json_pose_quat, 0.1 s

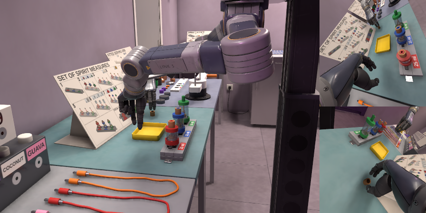R 479 -196 50, 0 1 -100, -25 97 1, 34, tips 15 22 124, 24 71 126, 7 71 125, -10 40 66, -21 39 59. L 393 270 133, 1 -1 -100, -50 87 -1, 30, tips 15 -24 124, 24 -69 126, 6 -70 125, -10 -40 66, -21 -39 60. Base. Camera 98 1115 447, 24 -93 -28, -97 -24 -4
{"right": {"position": [0.479, -0.196, 0.050], "rotation": [0.000, 0.127, -0.992, -0.004], "gripper": 0.034, "thumb": [0.015, 0.022, 0.124], "index": [0.024, 0.071, 0.126], "middle": [0.007, 0.071, 0.125], "ring": [-0.010, 0.040, 0.066], "little": [-0.021, 0.039, 0.059]}, "left": {"position": [0.393, 0.270, 0.133], "rotation": [0.002, -0.259, 0.966, -0.004], "gripper": 0.030, "thumb": [0.015, -0.024, 0.124], "index": [0.024, -0.069, 0.126], "middle": [0.006, -0.070, 0.125], "ring": [-0.010, -0.040, 0.066], "little": [-0.021, -0.039, 0.060]}, "base": [0.000, 0.000, 0.000]}

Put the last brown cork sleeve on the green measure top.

{"right": {"position": [0.479, -0.196, 0.047], "rotation": [0.000, 0.127, -0.992, -0.002]}, "left": {"gripper": 0.031, "index": [0.024, -0.070, 0.126], "ring": [-0.010, -0.040, 0.065]}}
